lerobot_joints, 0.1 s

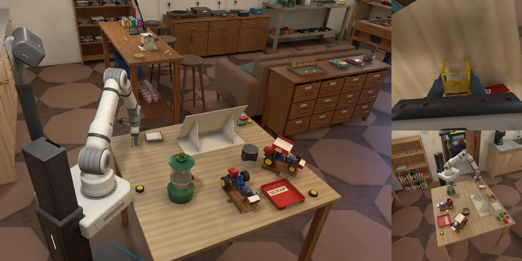R joints -24 47 102 0 32 -105, 558 222 34, 0 0 -100, 78 62 0, 44. Torso joints 533. Base. Camera -616 -899 1148, 73 43 -54, 53 -85 5
{"j1.pos": -24.0, "j2.pos": 46.5, "j3.pos": 101.6, "j4.pos": 0.2, "j5.pos": 31.7, "j6.pos": -104.5, "grip.pos": 40, "t1.pos": 533.4, "forward.pos": 0.0, "left.pos": 0.0, "turn_left.pos": 0.0}

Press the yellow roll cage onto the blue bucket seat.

{"j1.pos": -24.0, "j2.pos": 46.6, "j3.pos": 101.5, "j4.pos": 0.2, "j5.pos": 31.7, "j6.pos": -104.5, "grip.pos": 31, "t1.pos": 533.4, "forward.pos": 0.2, "left.pos": 0.0, "turn_left.pos": 0.0}
